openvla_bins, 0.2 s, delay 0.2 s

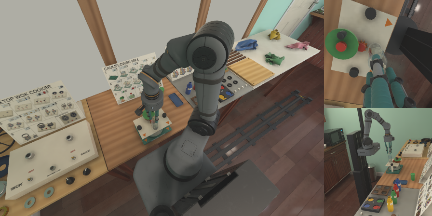R -42 55 713, 0 57 82, 100 -2 1, 30. Base. Head -31 55. Camera 838, 0 -57 -82

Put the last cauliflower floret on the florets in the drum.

129 132 134 128 128 128 50 128 128 128 128 128
